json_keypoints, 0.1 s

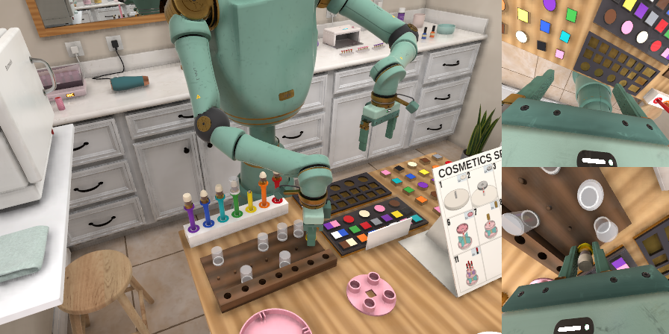R 465 -177 38, 0 0 -100, -78 63 0, 27. L 377 162 171, -1 0 -100, 0 -100 0, 110. Base. Camera 951 -650 713, -71 44 -55, 56 83 -6
{"right": {"points": [464.7, -176.9, 157.9, 482.9, -192.0, 37.9, 446.6, -162.5, 37.8]}, "left": {"points": [378.0, 162.9, 290.6, 377.1, 97.3, 170.8, 377.1, 227.3, 170.3]}, "base": [0.0, 0.0, 0.000]}

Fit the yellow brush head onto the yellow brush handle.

{"right": {"points": [461.8, -177.6, 189.4, 469.6, -184.2, 69.4, 454.1, -171.6, 69.4]}, "left": {"points": [377.8, 162.7, 290.7, 376.9, 97.2, 171.0, 376.9, 227.2, 170.4]}, "base": [0.1, 0.1, 0.000]}
